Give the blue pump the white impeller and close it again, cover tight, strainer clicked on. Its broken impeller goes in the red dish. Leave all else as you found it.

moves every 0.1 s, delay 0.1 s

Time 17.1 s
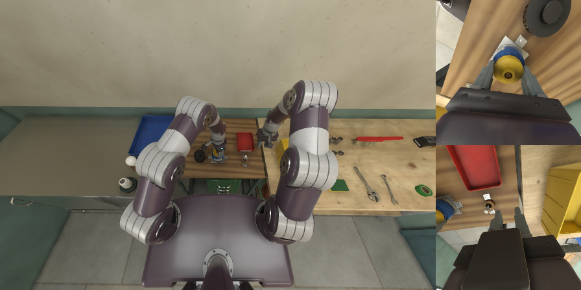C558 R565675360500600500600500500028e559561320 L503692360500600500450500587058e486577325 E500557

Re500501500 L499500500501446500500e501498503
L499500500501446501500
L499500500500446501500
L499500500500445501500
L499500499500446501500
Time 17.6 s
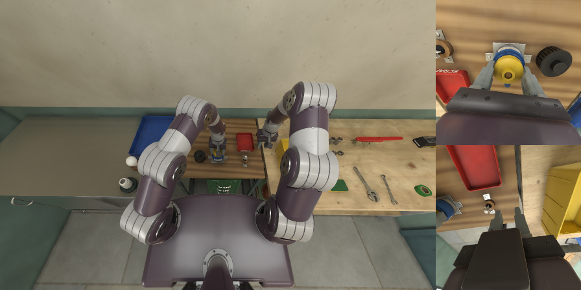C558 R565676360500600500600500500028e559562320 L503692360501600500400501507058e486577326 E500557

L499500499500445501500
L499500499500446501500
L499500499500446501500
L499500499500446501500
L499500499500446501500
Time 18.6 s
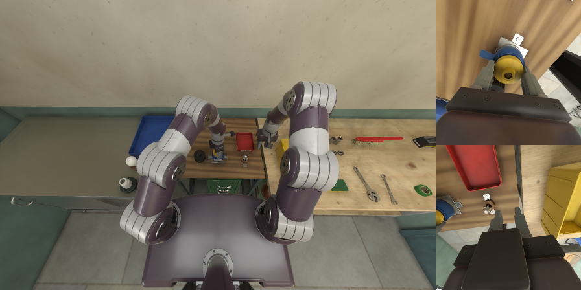C558 R565675360500600500600500500028e558562320 L503692360500600500533500405058e485577325 E500557

L499500499500472500500
L499500499500486500500
hold
hold
L499500499500501500510
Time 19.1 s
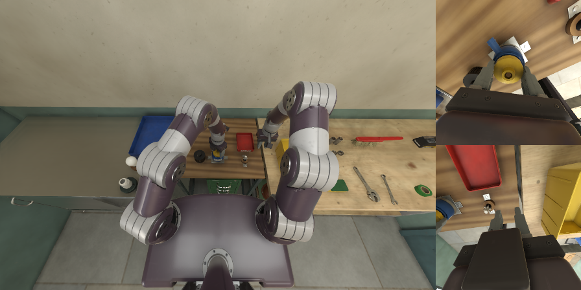C558 R565675360500600500600500500028e558562320 L503692359500600500569500428058e486577325 E500557

L499500499500501500509
hold
hold
L499499499500502500500
L500499499500515500500
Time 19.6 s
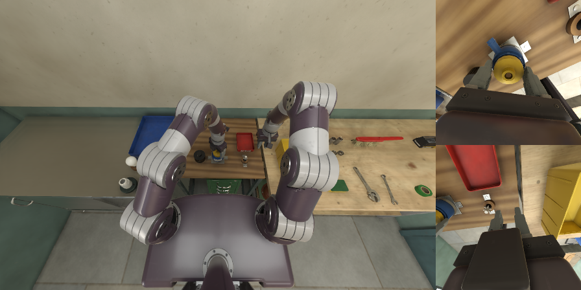C558 R565675360500600500600500500028e558562320 L503692359500600500569500427067e486577325 E500557

L500499499500530500500
L499499499500545500500
L499499499500555500500
L499499499499560499500
L500499499499562499500
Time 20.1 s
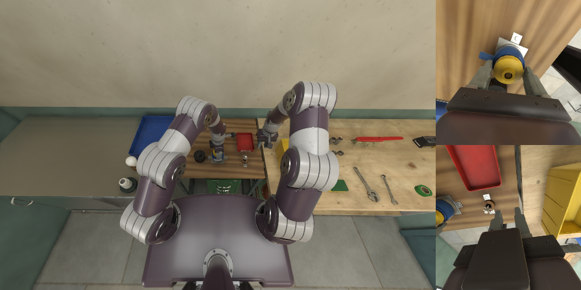C558 R565675360500600500600500500028e558562320 L503692359500600500505500400067e486577324 E500557

L499499499500561500500
L499499499500561500500
L499499499500561500500
L499499499500562500500
L499500499500561500500
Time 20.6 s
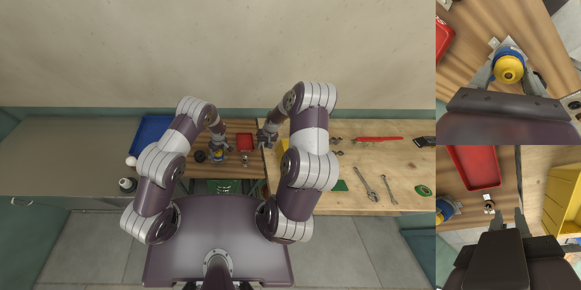C558 R565675360500600500600500500028e558562320 L503692359500600500413500452067e486577325 E500557

L500500499499561500500
L499499499499561500500
L499499499500561500500
L499499498500561499500
L499499498500561500500
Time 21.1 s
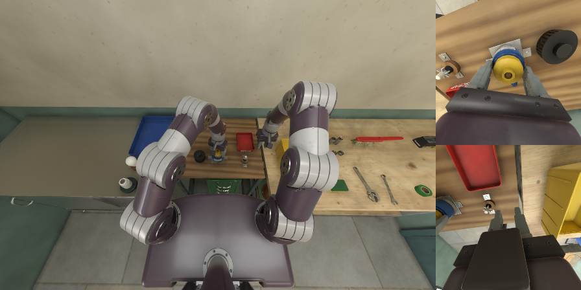C558 R565676360500600500600500500028e558562320 L503692359500600500418500557067e486577324 E500557

L499499499500561500500
L500499499500561500500
L499499499500562500500
L499499499500560500500
L499499499500551500500
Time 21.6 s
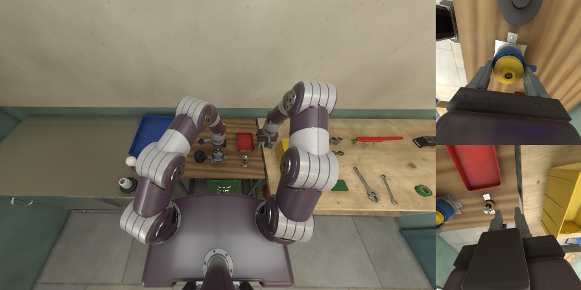C558 R565676360500600500600500500028e558562320 L503692359500600500515500599067e486577324 E500557

L499499499500540500500
L499499499500523500500
hold
hold
hold
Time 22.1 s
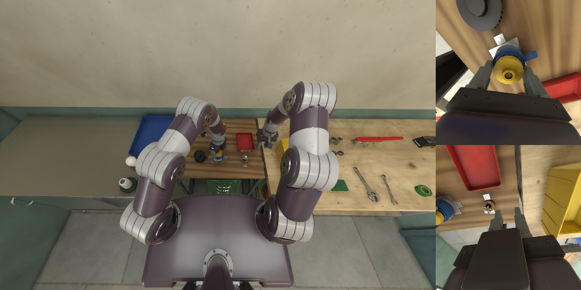C558 R565675360500600500600500500028e558562320 L503692359500600500559500581067e486577324 E500557

L500499499500500500480
hold
L499499499
hold
L499499499500493500500
L499499499500480500500
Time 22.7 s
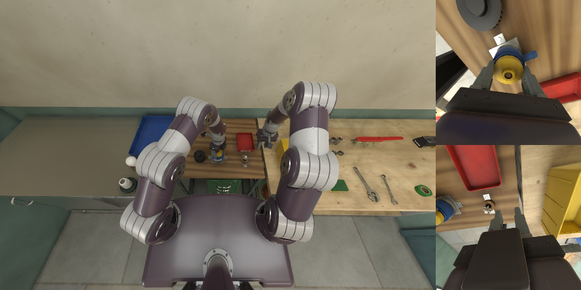C558 R565676360500600500600500500028e558562320 L503692359500600500558500581058e486577324 E500557

L499499499500465500500
L499499499500453500500
L499499499501447500500
L499499499501445500500
L499499499501444500500
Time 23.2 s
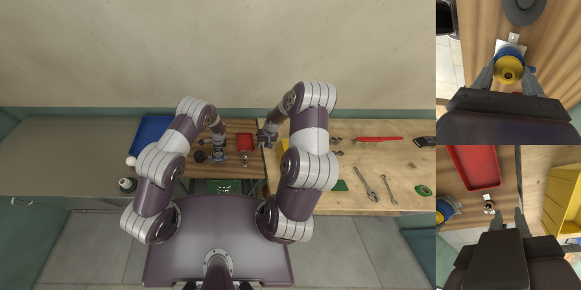C558 R565676360500600500600500500028e558562320 L503692359500600500488500599058e485577324 E500557

L499499499501444500500
L499499499501444500500
L499499499501445501500
L499499499500445501500
L499499499500444501500
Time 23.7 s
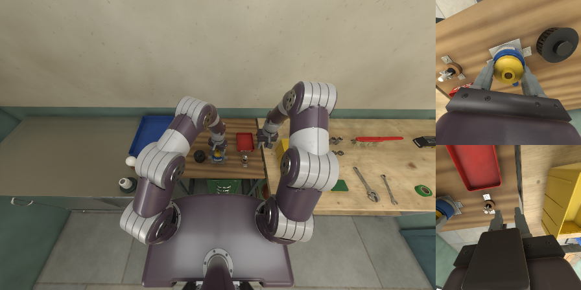C558 R565675360500600500600500500028e559562320 L503692359500600500409501542058e485577324 E500557

L499499499501444501500
L499499499501444501500
L499499499500444501500
L499499499500444501500
L499499499500444501500
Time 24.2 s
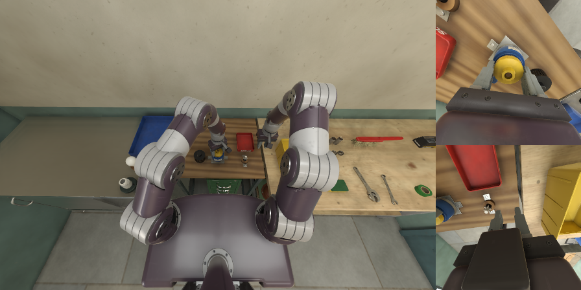C558 R565675360500600500600500500028e559562320 L503692359501600500417501445058e485577324 E500557

L499499499500445501500
L499499499499445501500
L499499499499444501500
L500499499499444500500
L500499499499444500500
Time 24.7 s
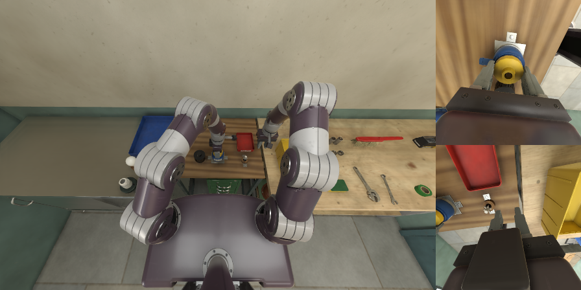C558 R565675360500600500600500500028e558562320 L503692360500600501502501400058e485577324 E500557

L500499499499449500500
L500499499499458500500
L500499499500471500500
L500499499500486500500
hold
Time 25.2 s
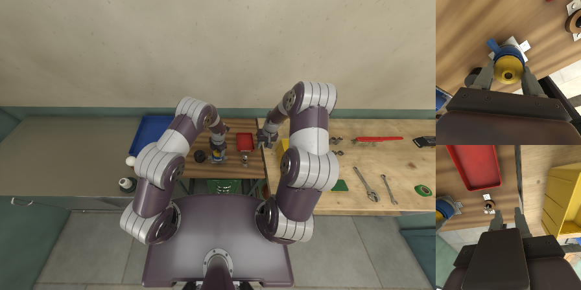C558 R565675360500600500600500500028e559562320 L503692359500600500569501427058e485577324 E500557

hold
L500499499500501500510
L500499499500501500509
L499500499
hold
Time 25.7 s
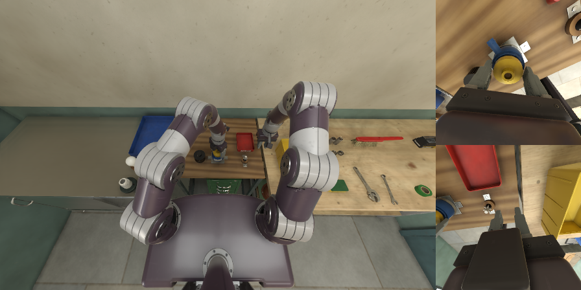C558 R565676360500600500600500500028e558562320 L503692359500600500569501427067e485577324 E500557

L499499499500502500500
L499499499500514500500
L499499499500530499500
L499499499499545499500
L499499499500556500500
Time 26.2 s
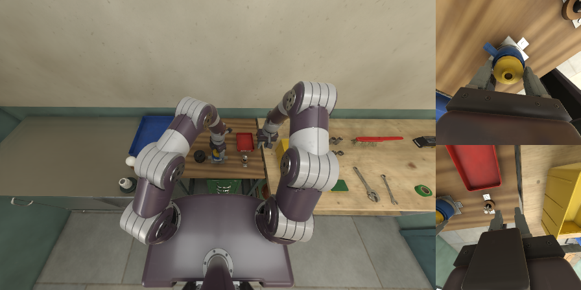C558 R565675360500600500600500500028e558562320 L503692359500600500545500411067e485577324 E500557

L499499499500560500500
L500499499500561500500
L500499499500561500500
L499500499500561500500
L499499499499561500500
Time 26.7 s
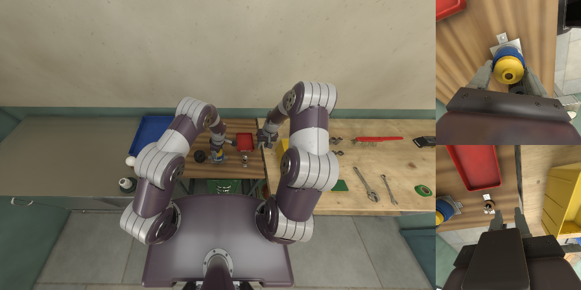C558 R565675360500600500600500500028e558562320 L503692359500600500442500419067e485577324 E500557

L499499499499561500500
L499499499500561499500
L499499499500562499500
L499499499500562500500
L499499499500561500500
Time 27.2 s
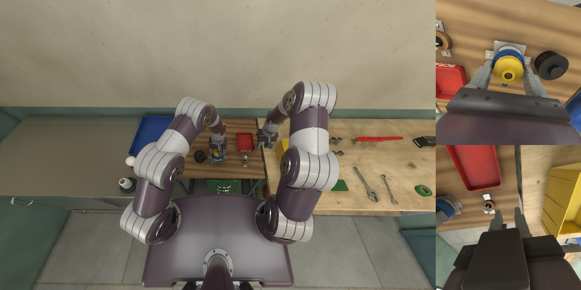C558 R565676360500600500600500500028e558562320 L503692359500600500401500517067e485577324 E500557

L500499499500561500500
L500499499500561500500
L499499499500560500500
L499499499500560500500
L499499499500562500500
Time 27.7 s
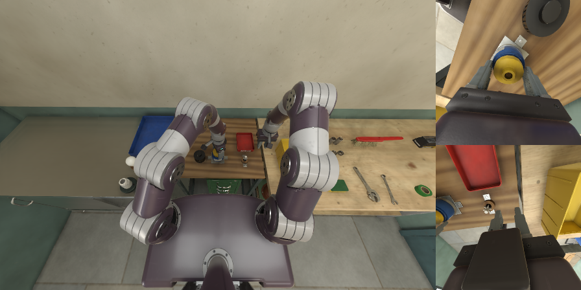C558 R565676360500600500600500500028e558562320 L503692359500600500470500595067e485577324 E500557

L499499499500560500500
L499499500500551500500
L499499500500540500500
L499499499500523500500
L499499499500508500500
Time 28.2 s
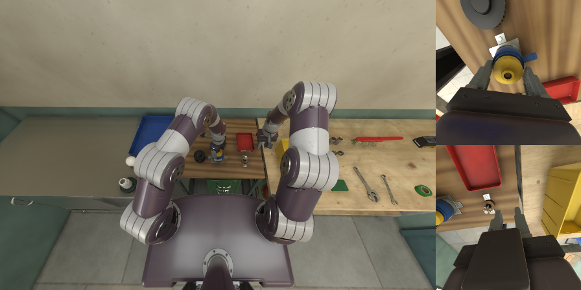C558 R565676360500600500600500500028e558562320 L503692359500600500557500582067e485577324 E500557

hold
hold
L500500499500500500480
hold
L499499499
hold
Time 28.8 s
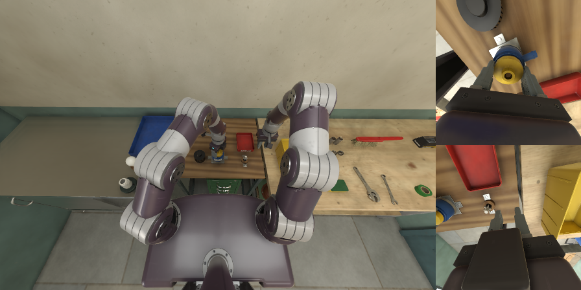C558 R565675360500600500600500500028e559562320 L503692359499600500559501581057e485578324 E500557

L500499499501497499500
L500499499501486499500
L500499499501473500500
L500499499501459500500
L499499499501449500500
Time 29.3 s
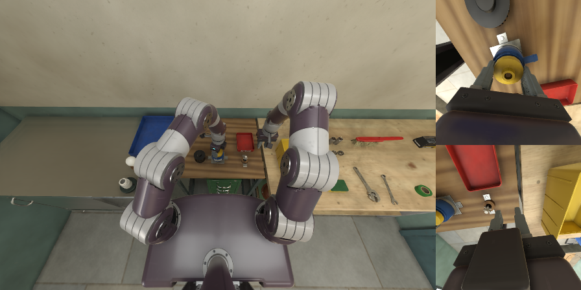C558 R565676360500600500600500500028e559562320 L503692359499600500542501591057e485578324 E500557

L499499499501445500500
L499499499501444500500
L499499499501445500500
L499499499501444501500
L499499499501444501500
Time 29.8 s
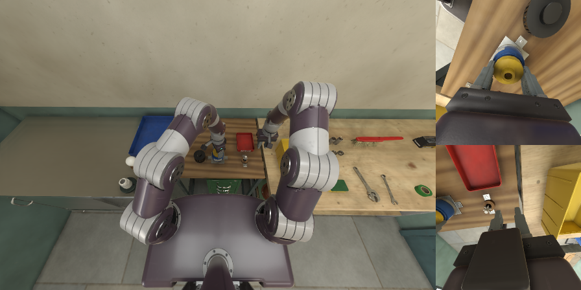C558 R565676360500600500600500500028e559562320 L503692359500600499449501586057e485578324 E500557

L499499499501444501500
L499499499501444501500
L499499499500445501500
L499499499500445501500
L499499499500445501500
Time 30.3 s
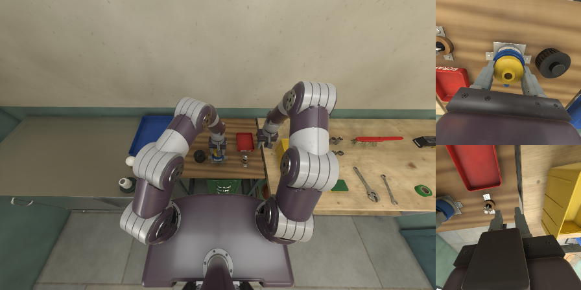C558 R565675360500600500600500500028e559562320 L503692359501600500400501502057e485577324 E500557

L500499499500444501500
L500499499500444501500
L500499499499444501500
L500499499499444501500
L499499499499444501500
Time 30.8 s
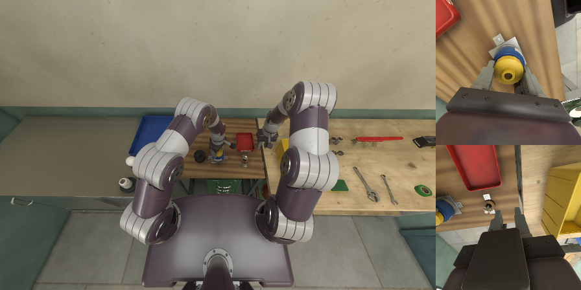C558 R565675360500600500600500500028e559562320 L503692359501600501444501417057e485577324 E500557

L500499499499444501500
L500499499499444500500
L500499499499445500500
L500499499500453500500
L500499499500464500500
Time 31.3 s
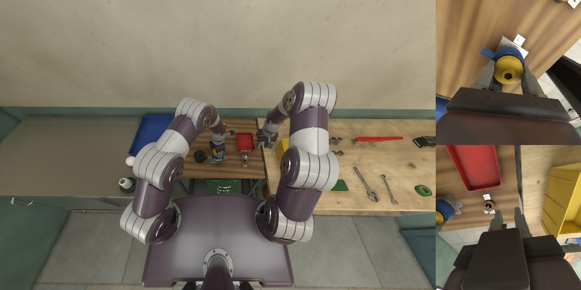C558 R565675360500600500600500500028e559562320 L503692359500600500541501409057e485577323 E500557

L500499499500479499500
hold
hold
hold
hold
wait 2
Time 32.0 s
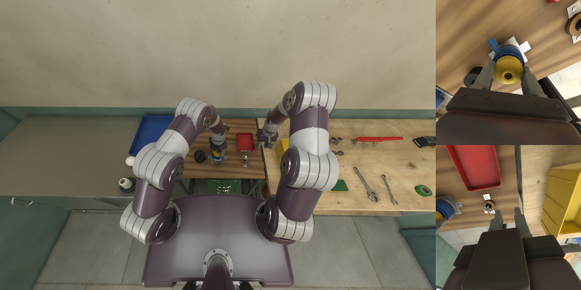C558 R565675360500600500600500500028e559562320 L503692359500600500569501428057e485577323 E500557

hold
L500499499500500499510
hold
hold
hold
L499499499500508500500
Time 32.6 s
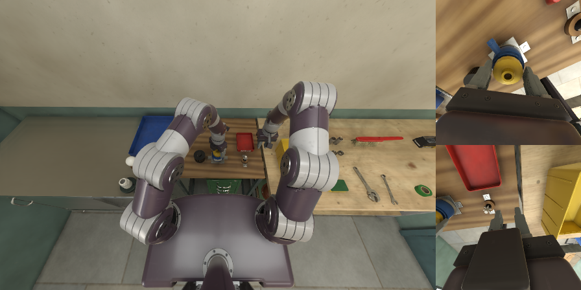C558 R565676360500600500600500500028e558562320 L503691359500600500569500428067e485577323 E500557

L499499499500522500500
L500499499500538500500
L500499499500551500500
L499499499499559500500
L499499499499561500500
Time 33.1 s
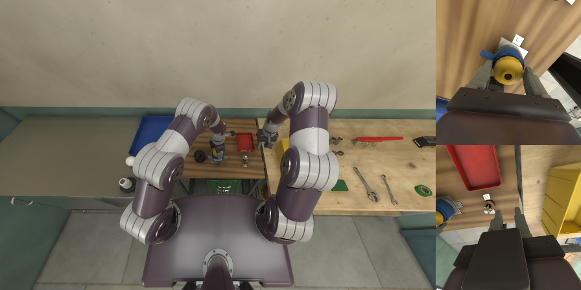C558 R565675360500600500600500500028e558562320 L503691359500600500516500401067e485577323 E500557

L499499499500561500500
L499499499500561499500
L499499499500562499500
L499499499500561500500
L499499499500560500500
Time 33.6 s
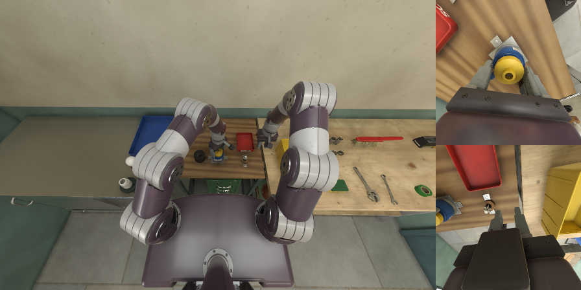C558 R565675360500600500600500500028e558562320 L503691359500600500418500442067e485577323 E500557

L499499499500562500500
L499499499500562500500
L499499499500561500500
L500499499500561500500
L500499499500562500500
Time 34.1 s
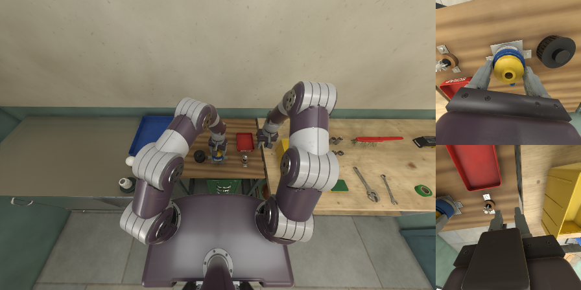C558 R565676360500600500600500500028e558562320 L503691359500600500412500547067e485577323 E500557

L499499499500561500500
L499499499500561500500
L499499499500561500500
L499499499500561500500
L499499499500556500500
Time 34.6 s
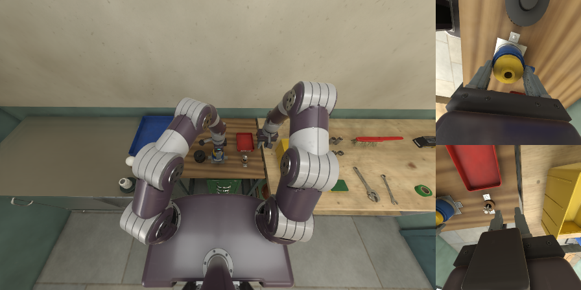C558 R565675360500600500600500500028e558562320 L503691359500600500503500600067e485577323 E500557

L499499499500547500500
L499500499500531500500
L499500499500515500500
hold
hold
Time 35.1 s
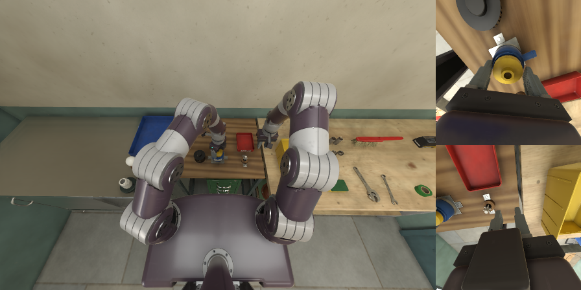C558 R565676360500600500600500500028e558562320 L503691359500600500559500580067e485578323 E500557

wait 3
L499499498
hold
L499499499
hold
hold
L499499499500500500480
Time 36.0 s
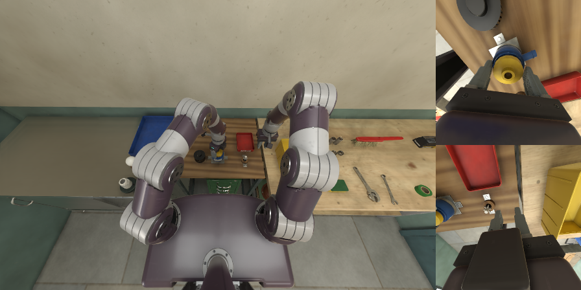C558 R565675360500600500600500500028e558562320 L503691359500600500559500581067e485577323 E500557

hold
hold
hold
L499499499500493500500
L500499499500480500500
